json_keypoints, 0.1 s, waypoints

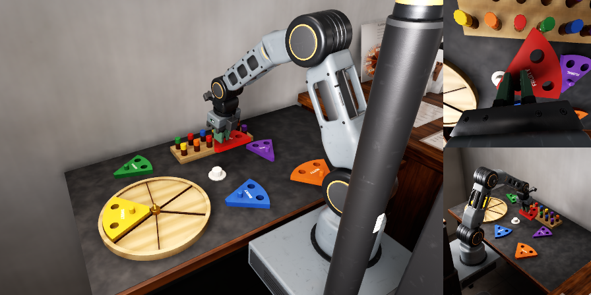R 533 64 109, 23 1 -97, 23 -97 5, 15. Base. Camera -251 493 621, 74 -41 -53, -50 -87 -3
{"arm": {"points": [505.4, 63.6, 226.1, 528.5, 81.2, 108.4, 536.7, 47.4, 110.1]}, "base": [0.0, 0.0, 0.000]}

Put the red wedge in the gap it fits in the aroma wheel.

{"arm": {"points": [484.8, 137.4, 225.7, 509.1, 149.0, 108.3, 514.7, 129.8, 109.3]}, "base": [0.2, 0.0, 0.000]}
